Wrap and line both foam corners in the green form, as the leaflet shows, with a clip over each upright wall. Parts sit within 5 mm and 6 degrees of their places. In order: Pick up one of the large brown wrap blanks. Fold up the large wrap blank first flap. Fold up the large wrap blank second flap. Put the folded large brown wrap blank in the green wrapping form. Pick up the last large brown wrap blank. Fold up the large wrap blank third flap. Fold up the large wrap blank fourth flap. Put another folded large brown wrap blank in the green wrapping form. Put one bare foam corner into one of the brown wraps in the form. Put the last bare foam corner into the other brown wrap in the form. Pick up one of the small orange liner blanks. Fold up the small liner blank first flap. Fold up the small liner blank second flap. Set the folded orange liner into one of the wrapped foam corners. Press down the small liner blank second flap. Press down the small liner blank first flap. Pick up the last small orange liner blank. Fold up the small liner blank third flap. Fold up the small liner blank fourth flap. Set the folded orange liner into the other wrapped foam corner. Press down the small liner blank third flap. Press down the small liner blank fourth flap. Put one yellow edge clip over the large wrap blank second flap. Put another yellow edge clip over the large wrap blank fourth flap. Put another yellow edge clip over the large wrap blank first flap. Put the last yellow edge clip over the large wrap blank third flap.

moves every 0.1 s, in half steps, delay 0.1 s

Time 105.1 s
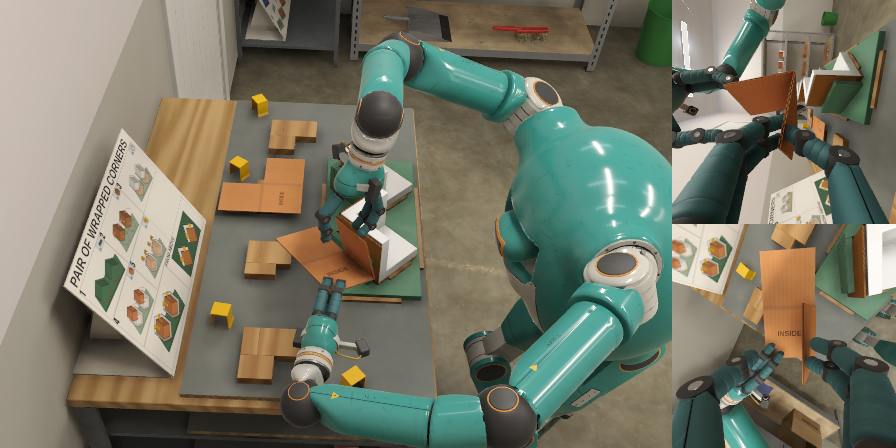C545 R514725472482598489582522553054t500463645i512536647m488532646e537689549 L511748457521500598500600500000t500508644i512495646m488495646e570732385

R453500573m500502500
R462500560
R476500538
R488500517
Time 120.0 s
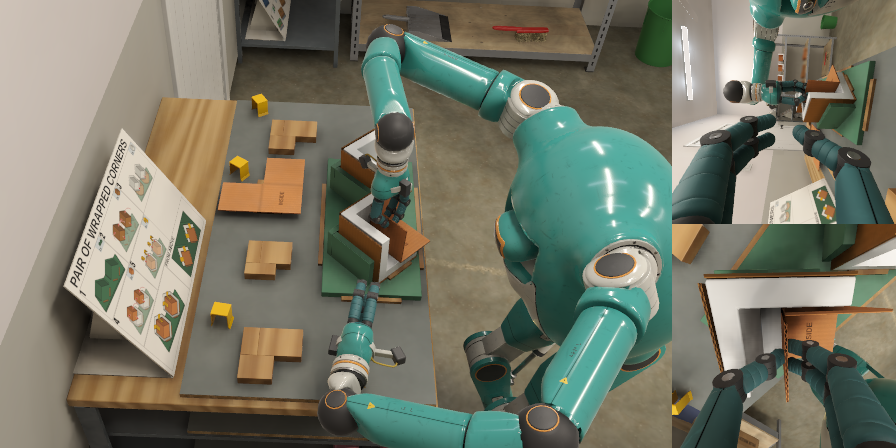C545 R538768519502600501571497571000t500495644i512508646m488508646e537712593 L525749454521500598500600500018t500518645i512483646m488483647e582729376

Rt500500499i500499500m500499500 L505500515493498512500
R501498502t500499500i500501500m500501500 L511500528485496525500t500496500m500505500
Rt500498500i500503500m500503500 L514502540479496534500t500496500i500505500m500505500
Rt500497500i500504500m500504500 L519502549474496543500t500496500i500505500m500505500
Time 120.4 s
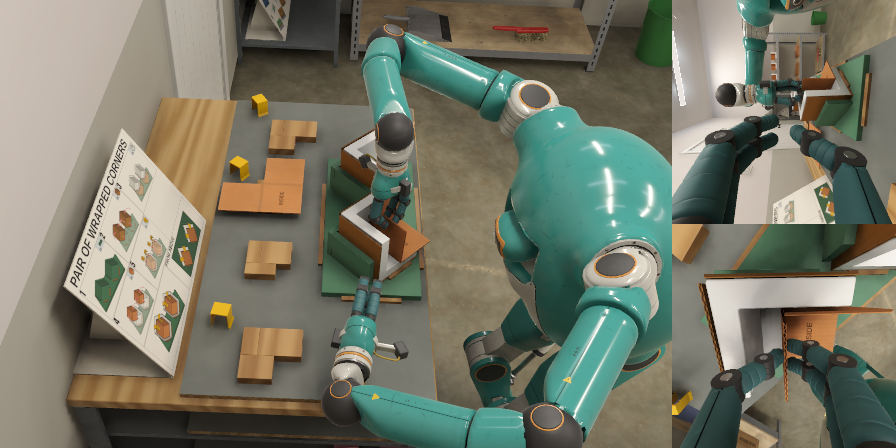C545 R538768519502600501571497571000t500492645i512510647m488509647e537712593 L526749458520508598490599494011t500515645i512487646m488487647e583726375

R501496502t500491500i500508500m500508500 L521504554470494549500t500496500m500505500
R503484501t500481500i500516500m500516500 L522504556469496550500t500496500i500505500m500506500
R502472504t500476500i500522500m500522500 L520502557468498549500t500496500i500505500m500505500
R497462512500502500500t500472500i500527500m500527500 L520502557466500549500t500496500
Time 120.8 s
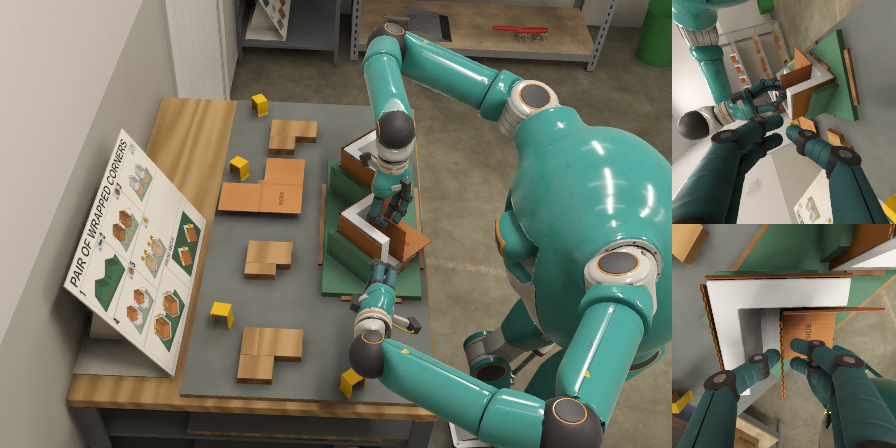C545 R538766520502600501571498571016t500484645i512517647m488516647e537711593 L530751469509534594457586473001t500510645i512492647m488492647e587719373

R489456523500506500500t500472500i500528500m500528500 L523504558465502548500t500499500i500501500
R470458543500514500500t500472500i500529500m500529500 L521502559462506547500t500492496i500507497m500508496
R448466562502522499500t500479500 L521502559461510543500t500481490i500515493m500516492
R433482578502526499500t500487500m500513499e536492554 L522504560460512541500t500472481i500523486m500523486e466416554
